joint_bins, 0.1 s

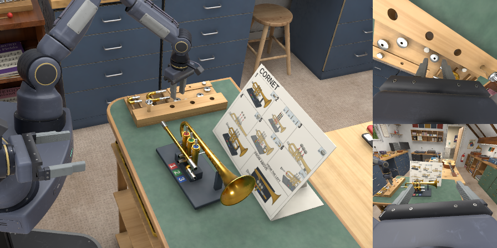R joints 39 -38 -15 137 65 72 59, 292 -263 399, 86 48 -15, 50 -86 13, 110. L joints 38 40 17 85 -37 54 -43, 481 430 56, 0 0 -100, -64 -77 0, 35. Torso joints 576. Base. Camera 542 -982 1130, -1 76 -65, 99 7 7

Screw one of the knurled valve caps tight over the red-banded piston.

128 128 128 128 128 128 128 255 129 131 127 128 127 125 128 80 128 128 128 128
